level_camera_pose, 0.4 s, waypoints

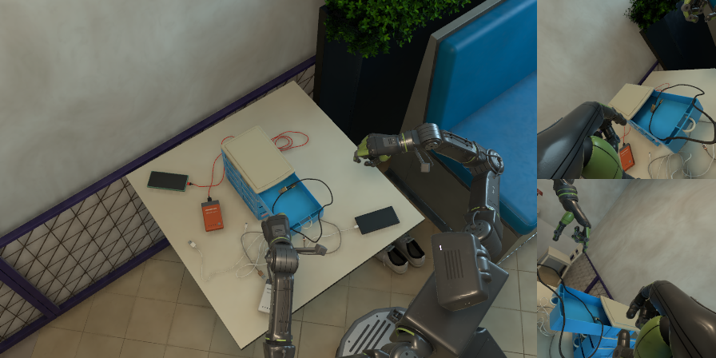R 253 1478 916, -58 81 -4, -81 -58 -7, 8, tips 18 31 106, 18 64 107, 6 43 74, -10 40 66, -21 39 59. L 2 1480 681, -4 97 26, 13 26 -96, 58, tips 15 2 125, 18 -97 126, 5 -46 93, -10 -41 66, -21 -39 60. Base. Camera 1812, -2 86 50, 100 2 0
R563869479442581496419442493008t500500500i500500500m500500500r500500500l500500500 L501870420496597526513526404058t500500500i500500500m500500500r500500500l500500500 B500500500

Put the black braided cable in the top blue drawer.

Rl500500499 L501870420496597526513526404096t500510498i506491498m501439532l501500499
